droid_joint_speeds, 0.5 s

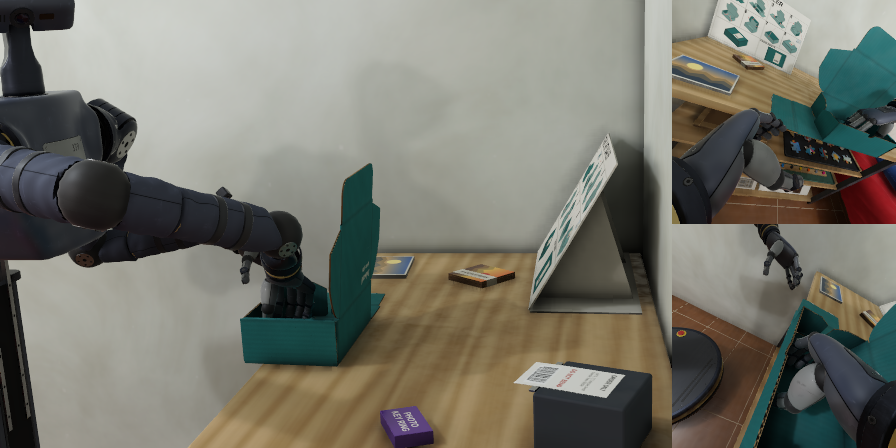R joints 87 27 -109 86 126 -48 -45, 479 -16 25, -23 -1 -97, 2 100 -2, 51, tips 15 14 124, 21 80 125, 4 80 125, -12 81 121, -28 83 109. L joints -32 22 24 126 79 -50 20, 382 249 41, 25 -85 -47, -96 -28 0, 75, tips 15 -2 125, 21 -92 126, 4 -92 125, -13 -93 122, -27 -93 108. Torso joints 666. Base. Camera 975 -1390 510, -26 94 -21, 97 25 -6

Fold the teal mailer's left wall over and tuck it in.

[0.08, 0.10, -0.04, 0.07, -0.10, 0.10, -0.07, 0.46, 0.000, 0.000, 0.000, 0.000, 0.000, 0.000, 0.000, 0.000, 0.000, 0.000, 0.000, 0.000, 0.000, 0.000, 0.000, 0.00, 0.01, 0.01, 0.02, -0.01, -0.01, 0.03, 0.21, 0.000, 0.000, 0.000, 0.000, 0.000, 0.000, 0.000, 0.000, 0.000, 0.000, 0.000, 0.000, 0.000, 0.000, 0.000, -0.007, 0.000, 0.000, 0.000]
